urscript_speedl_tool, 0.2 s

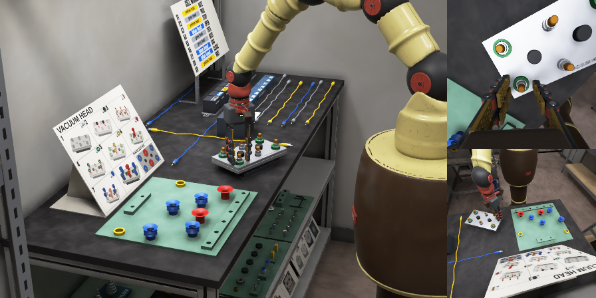R 46 933 2096, 0 100 -1, 94 0 34, 43. Camera 1006, 0 40 92, 100 1 0

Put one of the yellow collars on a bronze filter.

speedl(in_tool([-0.008, -0.059, -0.113, 0.02, 0.04, -0.04]), a=5)
rq_move(166)
